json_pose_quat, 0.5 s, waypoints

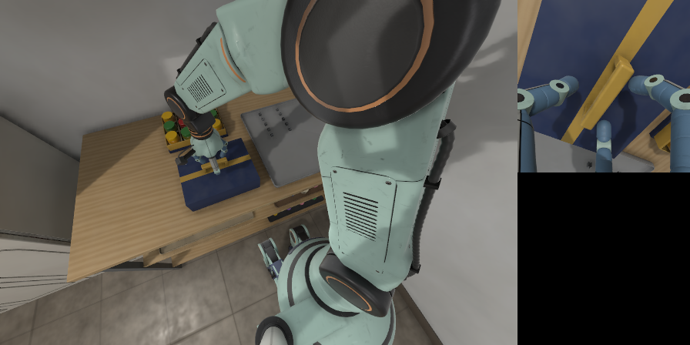R 386 204 932, 0 2 -100, 100 0 0, 61, tips 0 -38 146, 33 19 146, -34 20 147. Base. Camera 37 185 1433, 44 -19 -88, -39 -92 0
{"arm": {"position": [0.386, 0.204, 0.932], "rotation": [0.006, -0.707, -0.707, -0.007], "gripper": 0.061, "thumb": [0.000, -0.038, 0.146], "index": [0.033, 0.019, 0.146], "middle": [-0.034, 0.020, 0.147]}, "base": [0.000, 0.000, 0.000]}

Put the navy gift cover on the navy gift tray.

{"arm": {"position": [0.386, 0.205, 1.014], "gripper": 0.060, "middle": [-0.033, 0.019, 0.146]}}
